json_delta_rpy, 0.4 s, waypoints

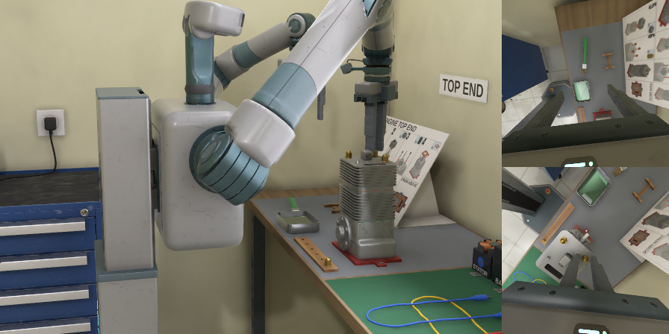R 519 130 1123, 0 0 -100, 84 55 0, 28. L 421 434 1165, 0 0 -100, 100 -2 0, 108. Base. Camera -190 -1444 1428, 23 95 -21, 97 -24 0

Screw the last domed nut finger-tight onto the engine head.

{"right": {"position": {"x": -40.9, "y": -31.3, "z": 49.0}, "rotation": {"roll": -0.1, "pitch": 0.1, "yaw": 40.3}}, "left": {"position": {"x": -0.2, "y": -0.2, "z": 0.1}}, "base": {"forward": 0.1, "left": 0.0, "turn_left": 0.0}}
